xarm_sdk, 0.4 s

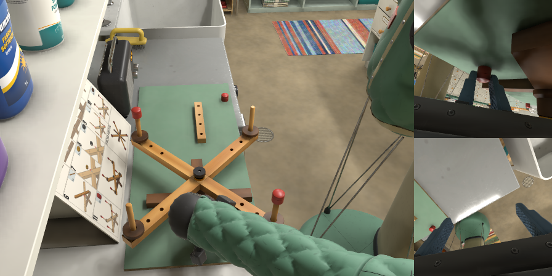R 733 -331 271, 0 0 -100, 0 -100 0, 110. L 464 454 34, -32 -62 -72, 89 -45 0, 23. Camera 399 1017 769, 17 -73 -66, -97 -24 1
right.set_servo_cartesian([732.9, -331.5, 270.6, 179.9, 0.1, 0.0])
right.set_gripper_position(850)
left.set_servo_cartesian([463.7, 454.3, 33.7, -179.8, 44.3, 63.2])
left.set_gripper_position(176)

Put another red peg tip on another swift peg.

right.set_servo_cartesian([732.9, -331.6, 270.5, 179.8, 0.1, 0.0])
left.set_servo_cartesian([480.8, 488.0, 40.7, -179.8, 44.2, 63.2])
left.set_gripper_position(2)
